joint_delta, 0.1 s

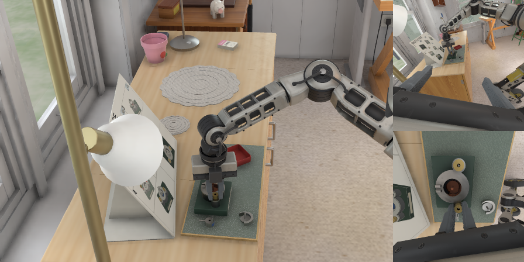R joints -61 141 44 74 -60 72 105, 532 -314 72, 0 0 -100, -99 -12 0, 15. L joints 42 48 -6 99 -56 88 -71, 425 202 253, 5 -96 -27, -90 7 -44, 110. Torso joints 218. Base. Camera 487 714 1015, 7 -81 -58, -100 -4 -5

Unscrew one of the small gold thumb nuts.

R483490531496478514228485 L500500500500500500499500 B500500500
